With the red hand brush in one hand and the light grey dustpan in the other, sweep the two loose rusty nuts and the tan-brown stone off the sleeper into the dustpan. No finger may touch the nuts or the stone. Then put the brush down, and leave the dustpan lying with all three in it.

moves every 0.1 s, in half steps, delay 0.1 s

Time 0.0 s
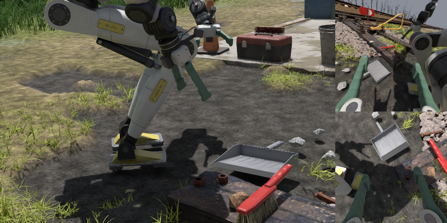C518 R515592569537590523549503413124e460465506 L545574687504521402400497495124e523497811

hold
R500506500 L500506500e491510502
R500518500e504516501 L500520500e480528505
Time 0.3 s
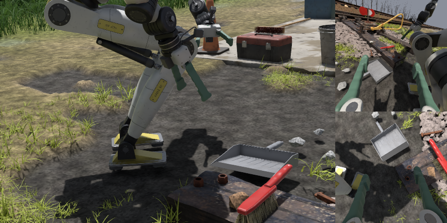C518 R515593569537590523549503413124e460466506 L545575687504521402400497495124e523498811

R500534500e506530502 L500536500e474548505
R500546500e505540505 L500546500e474558503
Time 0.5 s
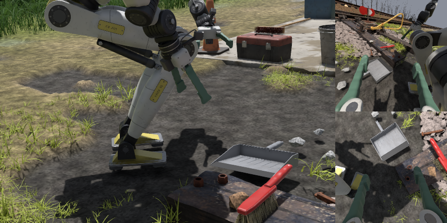C518 R515597569536590523549503413124e460469506 L545579687504521402400497495124e520503811

R500552500e500546508 L500552500e477560500
R500548500e500542506 L500548500e482554499
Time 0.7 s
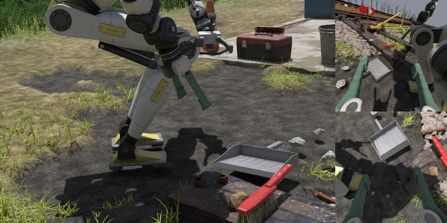C518 R515601569537590523549503413124e461472507 L545583687504521402400497495124e519507811

R500538500e503534503 L500538500e487546501
R502536501e503534503 L502536501e487544501
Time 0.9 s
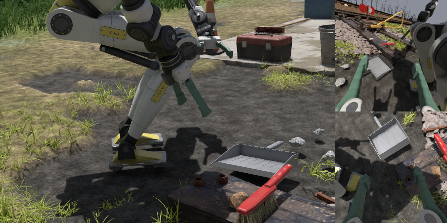C518 R515606569537590523549503413124e461477508 L545588687504521402400497495124e516513811

R502538501e503536505 L502538501e484544500
R500532500e504530501 L500530500e482540499
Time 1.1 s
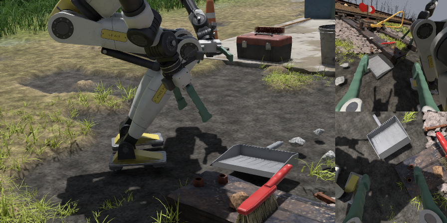C518 R515610569537590523549503413124e461480508 L545592687504521402400497495124e515518811

R498518499e504516499 L498516499e484526500
Le488512499
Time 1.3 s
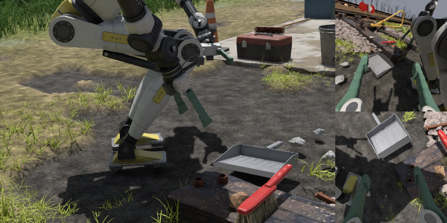C518 R515613569537590523549503413124e462484508 L545595687504521402400497495124e512524811

L500502500
hold
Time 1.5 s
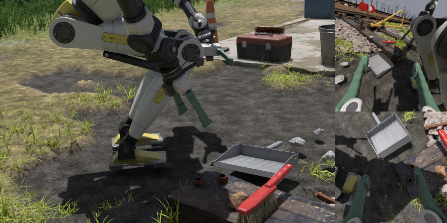C518 R515613569537590523549503413124e462484508 L545595687504521402400497495124e512524811

hold
R505502495499506502496 L504510493503498503491
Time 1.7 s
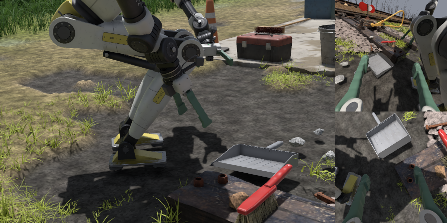C518 R515613569537590523549503413124e462484508 L545595687504521402400497495124e512524811

R509502490501514504492 L509520482507494506482
R517504482502526509500 L517536469512490509500
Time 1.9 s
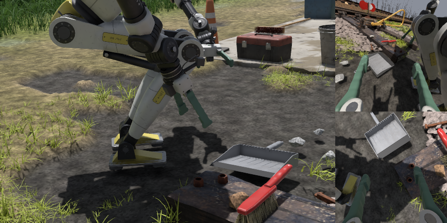C518 R516614568536591522544504410121e462485508 L546597685506523403400495493121e512526810

R522508473501538513491 L524552457517486513475
R530508467500546516500 L532566444521482516500
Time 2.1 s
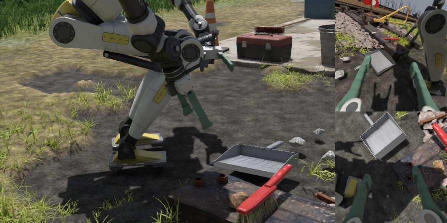C518 R518614566535592519535506407113e462485508 L548601682508528404401492489103e512527808

R530510465501552519496 L533576439522480518490
R533510461501556519500 L536580437524478519500
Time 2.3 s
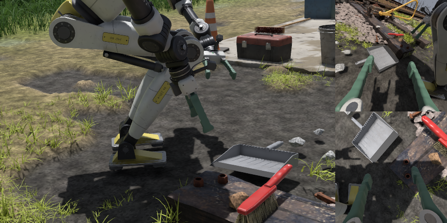C518 R521615562532594513517507402110e463487508 L551609675513535407403486482094e513532803

R531510461501556519497 L536578435526476519489
R531510461501554519500 L536576437524474517500
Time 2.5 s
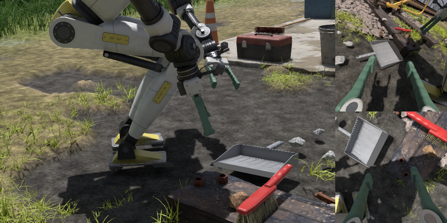C518 R525616557526596506490509401105e469489506 L556620666518547413407480470079e514542792

R531510461500554516496e524524496 L533576439522474516489
R531508463498554514500e513534506 L533576440522474516500
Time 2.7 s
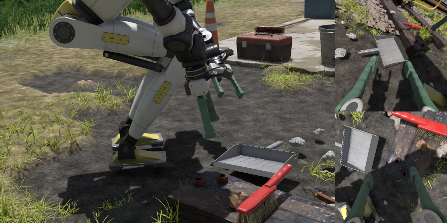C518 R528617554522598502475508404103e472490505 L559626661522553418410478462076e515545787

R528508464497554512496 L533574440523474515489
R533510463493556511500 L533576439523472515500
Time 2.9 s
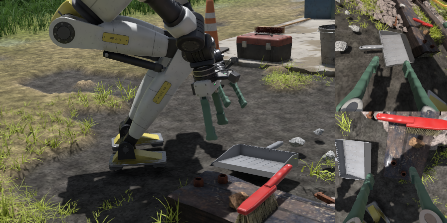C518 R531618550517598497455505411099e473494506 L563635655526560425416476452066e515550778

R533510461492558508496 L536574437521472514500
R532508459490558508500 L532568442519474513500
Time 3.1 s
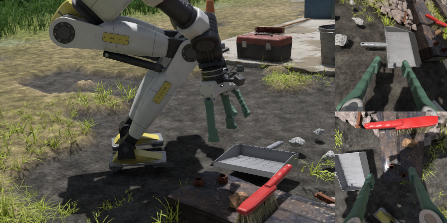C518 R535619546513599491437501422095e477498505 L566643648530568433423476441060e516555766

R531508461490558508496 L526560451518476511500
R531510463488558505500 L518546465514482508500
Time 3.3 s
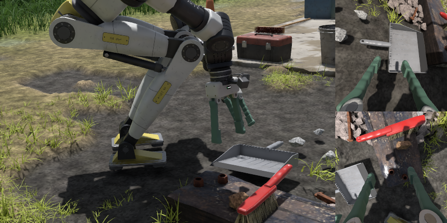C518 R539620540507598484418496442089e483506507 L571652640533574442432476431060e517559748

R529510462488558505497 L512528478509488505500
R531510463488558505500e567558520 L509514490
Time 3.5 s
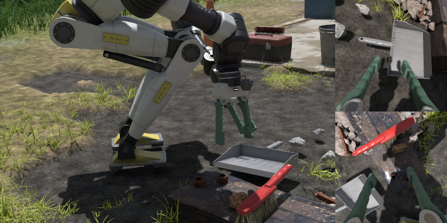C518 R542621537503598480410494457087e485510508 L572655638534577446435477428060e517559744

R531510463485558502496e589536510 L504504495502498501500
R531510463482556499500e595520503
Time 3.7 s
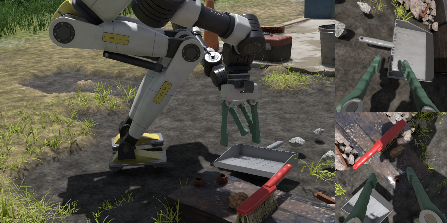C518 R545622533497597475403491477084e492516511 L572656637534577447436478426060e517559741

R531508461480554497496e590516506 L500500500
R528506464480548497500e582508504
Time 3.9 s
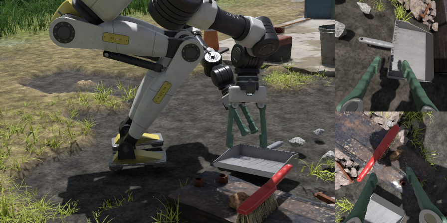C518 R550623528491594468400492504078e506519511 L572656637534578447436478426060e518559741

R524506471485540496500e579494501
R521506475485536496497e577486498
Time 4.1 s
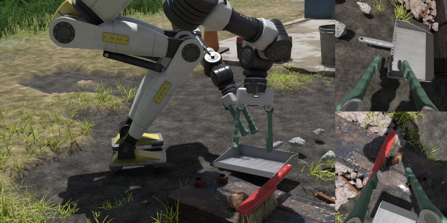C518 R552624524487592464402494519078e515518511 L572656637534578447436478426060e517559740

R521506475485536496500e579482501
R521504477485536496500e576482504
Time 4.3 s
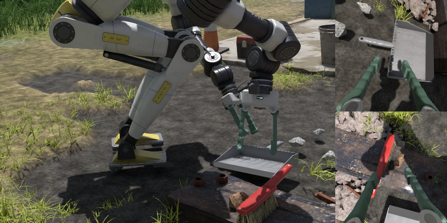C518 R554625522485591461404497529075e519517511 L572656637534578447436478426060e517559741

R519504476485534496500e571484507
R519504474485536496500e567486512
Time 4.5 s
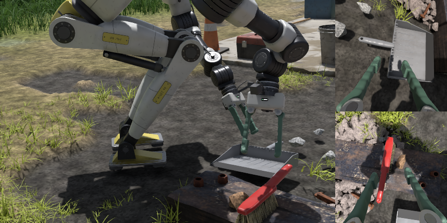C518 R556625520481589458409500542075e527516511 L572656637534578447436478426060e517559740

R522506473485538496500e564490517
R520504479486532496500e554492517
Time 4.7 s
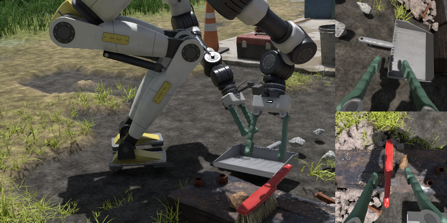C518 R559626516477587456416505554075e535514513 L572656637534578447436478426060e517559741

R514502485490522497500e536496512
R506502493494512498500e519498507
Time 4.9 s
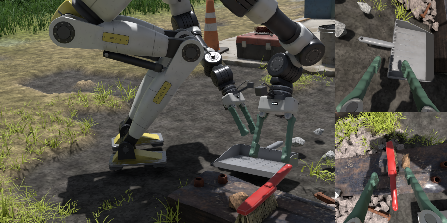C518 R561626514473585455423509563075e541513515 L572656637534578447436478426060e517559740

hold
R500500500
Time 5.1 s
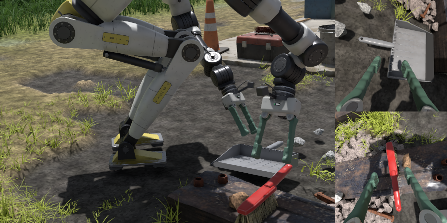C518 R561626514472584454425510566075e544513516 L572656637534578447436478426060e517559741

hold
R500500500500500500494
R500504500
R499512498500500500488 L500500500500500500492
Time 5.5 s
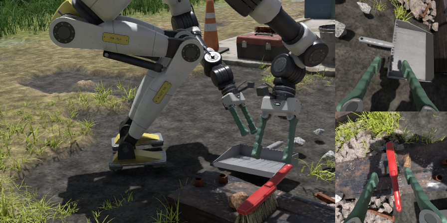C518 R561626514472584454425510565075e543513516 L572656637534578447436478426060e517559741

R495524495e507500504 L501506498
R496536493500498500491e513500506 L504514495500502500481
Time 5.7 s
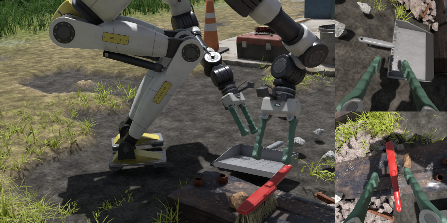C518 R561627513471584454425510566067e543513516 L572656637534578447436478426060e517559741

R497544489e509510511 L505526489498504501500
R495548488e501516513 L507538483497504503500
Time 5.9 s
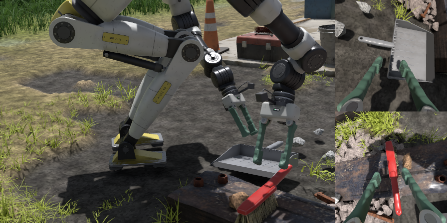C518 R560631512471584454425510565058e545514517 L573658637534578447436478427043e518559739

R494536490 L506534485497504503500e523494463
R497516497501500498500 Le526494486
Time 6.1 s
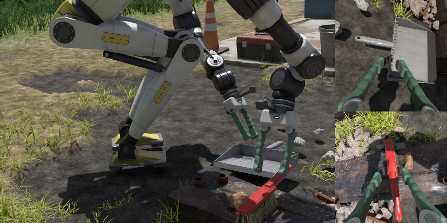C518 R560636511471584454425510565058e546516518 L573662635532577445435476428041e520558735

R500502500 Le526492505
Le525492507
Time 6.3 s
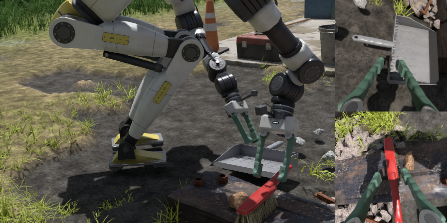C518 R559639511472584454425510565058e545517519 L574664634531577444434475429041e523558733

L500500500e526492505
R500502500500500500495 L500502500500500500489e524492502
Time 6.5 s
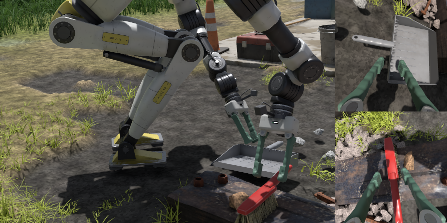C518 R560638511472584454425510565058e545516519 L574663634532577444434475429041e525557733

R499512498 L502518494e518492478
R495528495 L507540483498502501500e510492439
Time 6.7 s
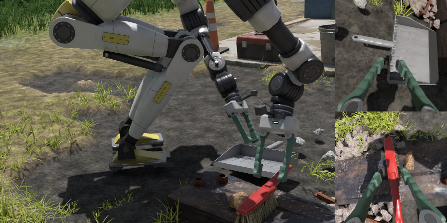C518 R560639510472584454425511565058e545516519 L574664634532577444434475429040e528556734

R494536492 L506546479498504501500e502490418
R494532492 L505540483e497488418
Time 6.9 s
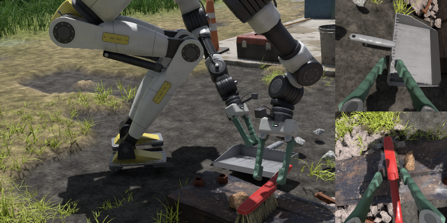C518 R559641510472584454425510565053e545518520 L575668632531576443434475429030e529555727

R497522495 L503528488e496488432
R499514496 L502516494e497490451
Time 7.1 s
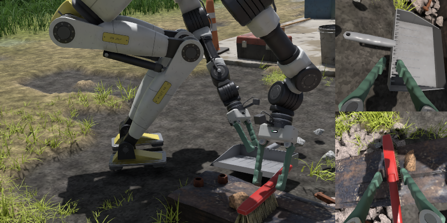C518 R559645509472584454425510565053e545520521 L575672630530576443433474430030e529554718

L501508498e497494472
R500502500
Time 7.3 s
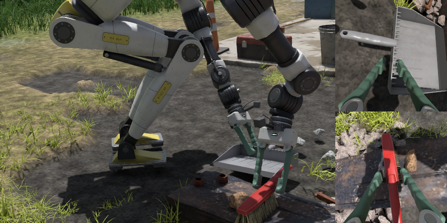C518 R558647509472584454425510565053e545521522 L575674630530576443433474430030e529553713

hold
R500500500500500500460 L500500500502500501470
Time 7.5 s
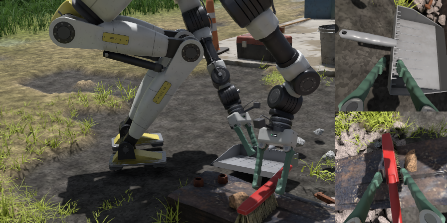C518 R558647509472584454425510565053e545521522 L575675629530576443433474430030e528553711

R500500500500500500460
R500500500500500500460 L500502500
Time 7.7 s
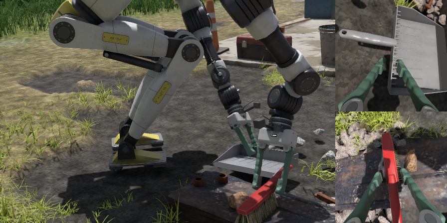C518 R558647509472584454425510565053e545521522 L575675629530577443433474430030e529553711

hold
R500500500500500500460
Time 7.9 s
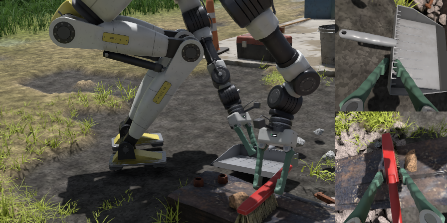C518 R558647509472584454425510565037e545521522 L575675629530577443433474430002e528552711

R500500500500500500490
R500500500500500500490
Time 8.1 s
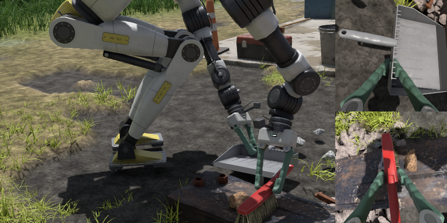C518 R558647509472584454425510565036e545521522 L575675629530577443433474430002e528552711

R500500500500500500490
hold
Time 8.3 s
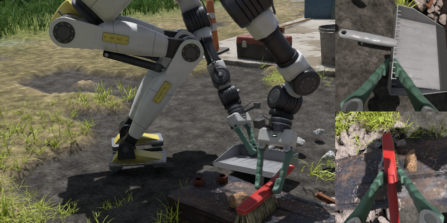C518 R558647509472584454425510565035e545521522 L575675629530577443433474430002e528552711

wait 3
R500490500 L500494500498502501500
R500478500 L500488500493504502500
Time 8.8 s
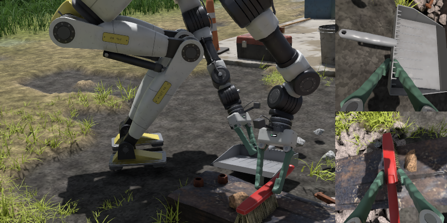C518 R558647509472584454425510565035e545520522 L575675629530577443433474430002e529553712

R499462498500498500500 L501478498488510505500
R494450498500494500500 L499468496485512508500
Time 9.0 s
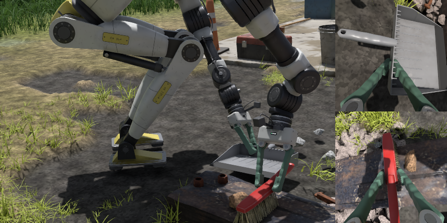C518 R558645509472584454425511565035e545519521 L575674629529576442433473431002e529553714

R488452499500484500500 L499458489487512509500
R480460497499474502500 L495454480492512508500
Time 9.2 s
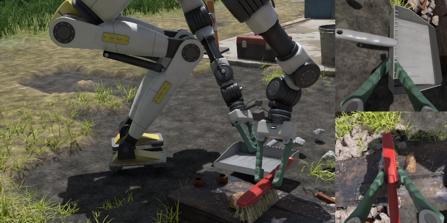C518 R558640508474585454423511563035e543516517 L575671629524574437431468436002e532553719

R472476495499466502500 L492452467499512504500
R468490495500458500500 L493454459506508500500
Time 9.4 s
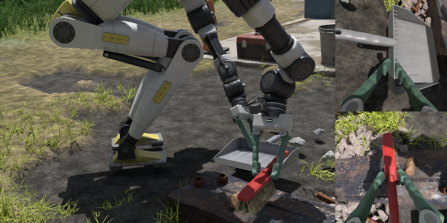C518 R556635508478584451417511555035e541512514 L575666627519573435429464440002e535552723

R462496494500454500500 L491458456509504496500
R462498494500454500500 L493466459509502496500
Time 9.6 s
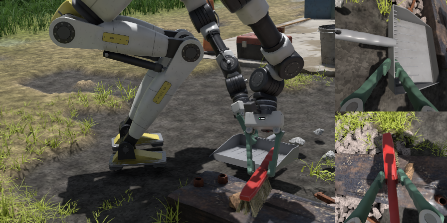C518 R551634508489584448408511537035e535508509 L574660621517576437426467441002e538551724

R466498495500456500500 L493476471507502498500
R468498497500460500500e477468479 L496484482502502499500
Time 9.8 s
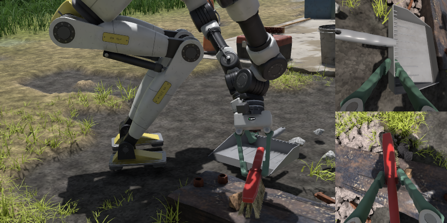C518 R548634507495584447404511525035e533506507 L573657618517578440426470440002e538551723

R470498496500464500500e482466481 L499492489
R476498496500466500500e485474486 L500496494498500499500
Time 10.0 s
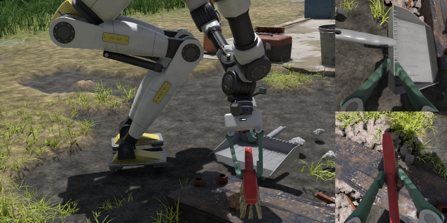C518 R545634507504584446401510510035e530502505 L572656616517579441425472440002e539551722

R476498498500468500500e491478489
R476498496500470500500
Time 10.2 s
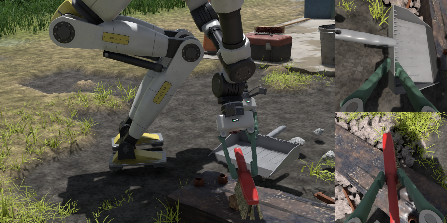C518 R542634506510584447401510497035e528499503 L572655615517579441425472440002e539550721

R478498498501470498500
R478498496501470498500 L500498500
